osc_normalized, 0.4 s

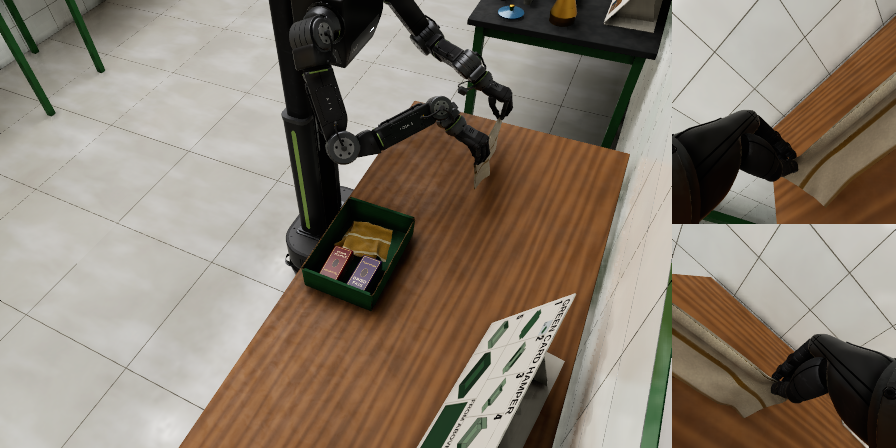R 558 -118 952, 25 -1 -97, 97 -1 25, 0, tips 12 30 105, 18 42 105, 3 42 106, -10 38 102, -23 40 92. L 558 97 950, 25 0 -97, -97 1 -25, 0, tips 12 -28 105, 18 -40 105, 4 -40 106, -11 -38 102, -23 -40 91. Base. Camera 817 -1359 2075, -35 56 -75, 88 47 -7

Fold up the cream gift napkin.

[-0.307, -0.001, -0.016, 0.000, -0.050, -0.001, 1.00, 0.000, 0.000, 0.000, 0.000, 0.000, 0.000, 0.000, 0.000, 0.000, 0.000, 0.000, 0.000, 0.000, 0.000, 0.000, -0.305, 0.002, -0.013, -0.008, -0.052, -0.006, 1.00, 0.000, 0.000, 0.000, 0.000, 0.000, 0.000, 0.000, 0.000, 0.000, 0.000, 0.000, 0.000, 0.000, 0.000, 0.000, 0.000, 0.000, 0.000]
